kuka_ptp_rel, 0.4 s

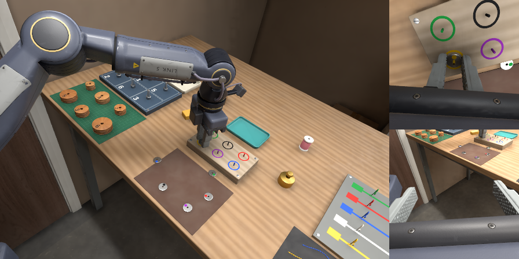R joints -1 37 -4 92 56 81 52, 463 -26 147, -20 94 -26, 98 22 2, 110. L joints 54 44 44 57 132 -82 15, 498 550 37, 0 0 -100, 52 -86 0, 21. Torso joints 387. Camera 471 54 536, 0 73 -69, 99 11 12

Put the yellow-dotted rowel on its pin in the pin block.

L: GRIP(33.1)
